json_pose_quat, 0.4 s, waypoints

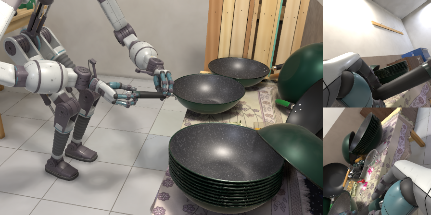R 556 -164 677, 71 68 -18, 61 -73 -33, 25, tips 21 30 153, 30 73 154, 5 78 154. L 656 -55 650, 42 -67 -61, -58 33 -75, 23, tips 22 -36 153, 29 -79 155, 6 -80 154. Base. Camera 1251 -1411 1347, -36 81 -46, 91 42 2
{"right": {"position": [0.556, -0.164, 0.677], "rotation": [0.333, -0.752, -0.161, -0.545], "gripper": 0.025, "thumb": [0.021, 0.030, 0.153], "index": [0.030, 0.073, 0.154], "middle": [0.005, 0.078, 0.154]}, "left": {"position": [0.656, -0.055, 0.650], "rotation": [0.050, -0.382, 0.813, -0.437], "gripper": 0.023, "thumb": [0.022, -0.036, 0.153], "index": [0.029, -0.079, 0.155], "middle": [0.006, -0.080, 0.154]}, "base": [0.000, 0.000, 0.000]}

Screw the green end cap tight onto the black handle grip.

{"right": {"position": [0.556, -0.163, 0.677], "rotation": [0.334, -0.751, -0.165, -0.545], "gripper": 0.034, "thumb": [0.021, 0.024, 0.153], "index": [0.030, 0.078, 0.155], "middle": [0.006, 0.083, 0.154]}, "left": {"position": [0.656, -0.055, 0.651], "rotation": [0.050, -0.383, 0.812, -0.438], "gripper": 0.008, "thumb": [0.026, -0.057, 0.147], "index": [0.029, -0.065, 0.151], "middle": [0.006, -0.075, 0.152]}}
